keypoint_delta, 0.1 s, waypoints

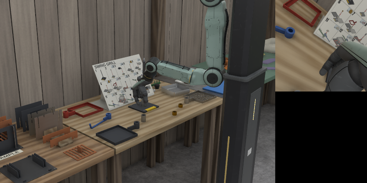R 24 789 2052, 13 99 -10, -61 16 78, 27, tips 20 24 148, 19 88 150, 8 52 89, -13 49 80. Base. Camera 887, 0 33 94, 100 0 0

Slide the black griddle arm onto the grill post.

R477505454506501509498499515t500500501i501500500m500500500r500500500 B500500501
